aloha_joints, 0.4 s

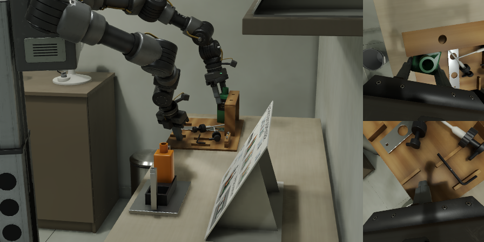R joints 64 -17 -115 61 -39 -26 -66, 475 184 23, 30 33 -90, 74 -68 0, 0. L joints 82 31 -124 47 -39 22 -98, 680 403 103, 22 -17 -96, -62 -79 0, 51. Torso joints 866. Camera 233 -1938 733, 11 95 -29, 99 -12 -1
[1.431, 0.549, -2.170, 0.825, -0.675, 0.391, -1.709, 0.47, 1.123, -0.300, -2.010, 1.060, -0.679, -0.456, -1.146, 0.00, 0.866]

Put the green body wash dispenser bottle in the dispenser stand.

[1.443, 0.579, -2.153, 0.904, -0.682, 0.346, -1.710, 0.38, 1.105, -0.306, -2.023, 1.024, -0.661, -0.440, -1.164, 0.00, 0.865]
